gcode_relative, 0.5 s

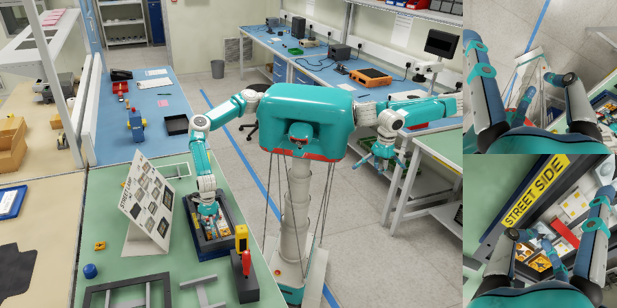R 556 -288 61, 0 -2 -100, -60 80 -1, 11, tips 0 -13 122, 93 0 112, 0 11 121, -96 0 109. L 301 339 311, -1 0 -100, 94 34 -1, 22, tips 0 18 123, 95 0 110, 0 -18 124, -96 0 108. Base. Camera 1511 197 1071, -79 -31 -53, -35 94 -3

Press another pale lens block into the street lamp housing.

T1 G91 G1 X-0.2 Y-0.1 Z-10.5 A0.0 B0.0 C0.0 S23.4
T1 M100 (thumb) 0.0 -2.4 1.1
T1 M100 (middle) 0.0 2.0 1.6
T2 G91 G1 X-0.4 Y0.0 Z0.1 A0.0 B0.0 C0.0 S22.4
